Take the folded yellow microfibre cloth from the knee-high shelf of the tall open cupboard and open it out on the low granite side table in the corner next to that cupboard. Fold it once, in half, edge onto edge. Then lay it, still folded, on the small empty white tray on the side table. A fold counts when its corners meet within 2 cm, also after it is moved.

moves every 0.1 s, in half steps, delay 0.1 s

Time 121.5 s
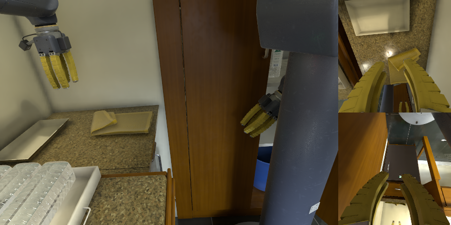C527 R569607411436577506490500400031e676570357 L412543404500600500502500600046e425478319

hold
hold
L508508504500508500500
L515518506500516500503
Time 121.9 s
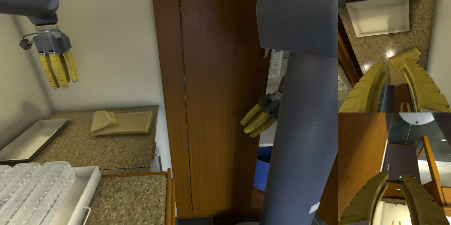C527 R569607411436577506490500400031e676570357 L412543404500600500504500600046e425478319

L525530511498526501500
L527536512498534501506e497514516
L532538514498538501500
L532538514498538501500
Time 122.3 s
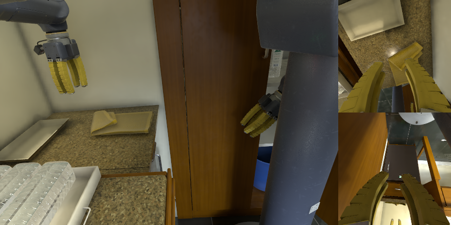C527 R569607411436577506490500400031e676570357 L417550407499600499526501597052e424481322

L534540514496538501500
L534542514496538501505
L534540514499538503500
L532540514499538503500
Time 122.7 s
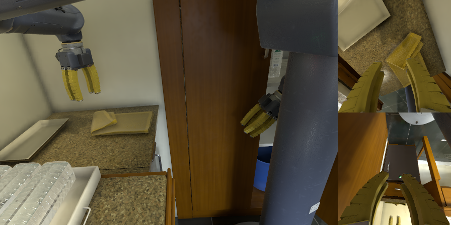C527 R569607411436577506490500400031e676570357 L424558410497600497551504586058e424487326

L532540514498538501500
L532540514498540501504
L532538514498538501500
L534540514498538501500
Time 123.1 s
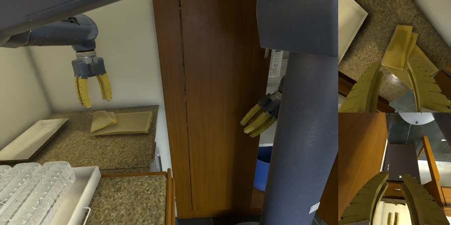C527 R569607411436577506490500400031e676570357 L431566413496600497573506569063e424493330

L532548512498536501500
L527558512499532503500
L515564508499518503500
L505562503500508500500
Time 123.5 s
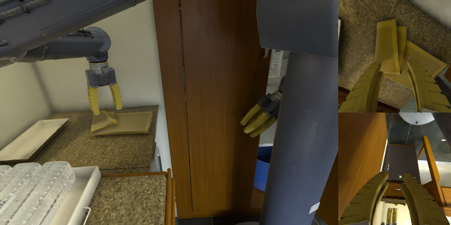C527 R569607411436577506490500400031e676570357 L436578415494600496585507552063e426501334

L500548500
L500534500500500500492
L499516498
L495506497500498500482
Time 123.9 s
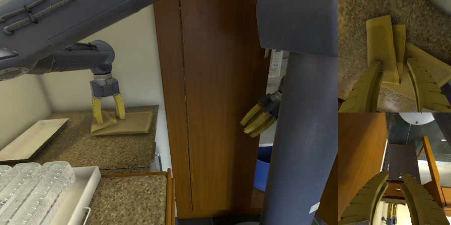C527 R569607411436577506490500400031e676570357 L436585415494600496586507551063e427505335

L492500496
L490500495502500499490
L489500493502500499490
L489500493500500500490
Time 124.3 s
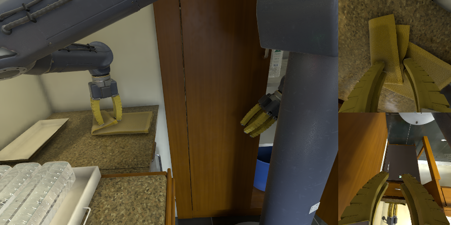C527 R569607411436576506490500400031e676570357 L434585414494600497586507551046e426504333

L490500495500500500490
L490500495500500500490
L489500493500500500490
L492502494500500500490
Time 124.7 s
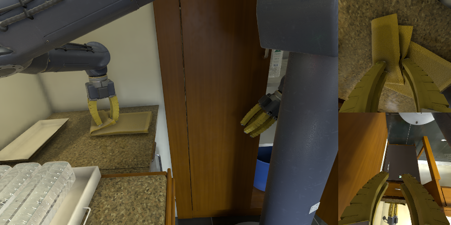C527 R569607411436576506490500400031e676570357 L432585413494600496586507551040e426503332

L492502494500500500490
L494500496500500500490
L495492497500500500490
L498486501500500500490
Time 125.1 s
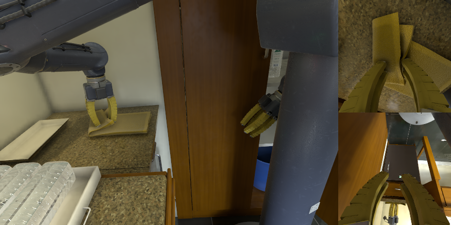C527 R569607411436577506490500400031e676570357 L431585412494600496586507551031e426502332

L500488500500500500490
L500496500500500500490
L500500500500500500492
hold
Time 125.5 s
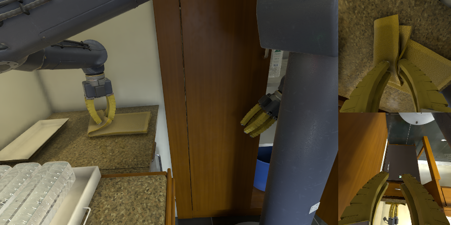C527 R569607411436577506490500400031e676570357 L431583412494600497586507551017e426501331

hold
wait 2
L500500500500500500483
hold
hold
